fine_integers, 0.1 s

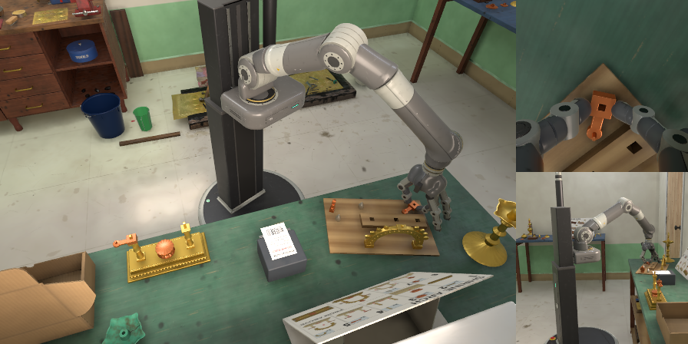R 691 168 33, -1 5 -100, 100 4 -1, 21, tips 0 -24 175, 30 102 173, 0 21 177, -30 102 173. Base. Camera 911 -705 960, -53 44 -72, 64 77 -1
69102,16792,3267,-21455,-22340,-495,2132,0,-2404,17510,3034,10183,17305,0,2058,17728,-3034,10243,17307,0,0,0

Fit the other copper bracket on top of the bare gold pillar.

69113,16802,4283,-21459,-22351,-530,680,0,-1373,17189,3034,9578,17551,0,572,17193,-3034,10000,17434,-1,-2,0
